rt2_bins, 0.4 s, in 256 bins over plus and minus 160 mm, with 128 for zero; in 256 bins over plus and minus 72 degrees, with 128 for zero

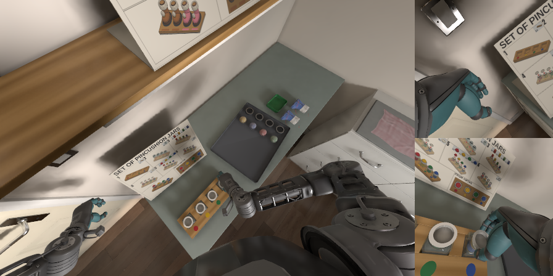R 227 -113 88, 0 0 -100, 99 11 0, 44, tips 15 15 125, 24 74 126, 6 75 125, -10 41 61. L 296 429 209, 0 2 -100, -96 -28 -1, 29, tips 15 -25 124, 24 -69 125, 6 -69 126, -10 -40 66. Base. Head -19 69. Camera 213 -18 872, 34 -12 -93, -33 -94 0

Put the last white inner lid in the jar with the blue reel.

0 128 128 128 128 128 128 129 128 122 128 128 132 128 128 131 128 128 128 128 128 128 128 128 128 128 177 128 128 128 128 128 128 128 128 128 128 128 128 128 128 128 128 128
